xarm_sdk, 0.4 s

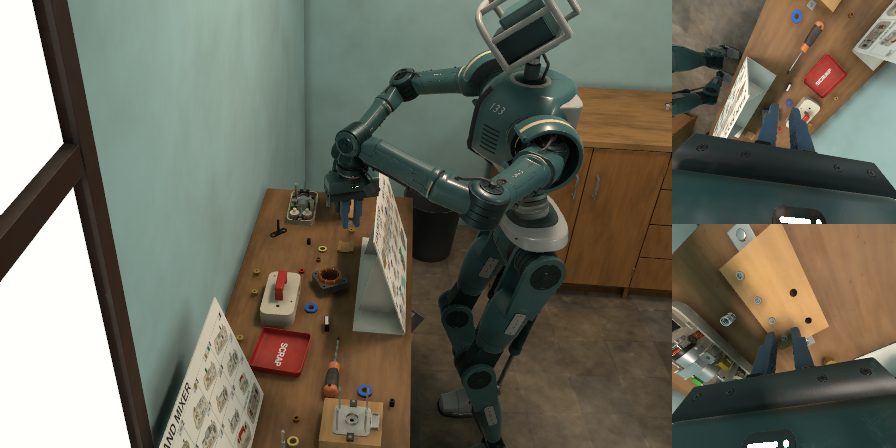R 460 -273 30, -1 -1 -100, -88 48 0, 21. L 500 297 371, 0 -1 -100, 98 18 0, 16. Base. Camera 654 1619 1275, -8 -82 -56, -100 8 2
right.set_servo_cartesian([460.2, -273.1, 29.9, 180.0, -0.8, -118.5])
right.set_gripper_position(162)
left.set_servo_cartesian([500.0, 296.5, 370.5, -180.0, 0.4, 100.4])
left.set_gripper_position(125)
base.move(0.0, 0.0, 0.0)

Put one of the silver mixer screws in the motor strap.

right.set_servo_cartesian([460.8, -273.3, 25.4, 180.0, -0.7, -118.5])
right.set_gripper_position(16)
left.set_servo_cartesian([499.9, 296.2, 370.7, -180.0, 0.3, 100.4])
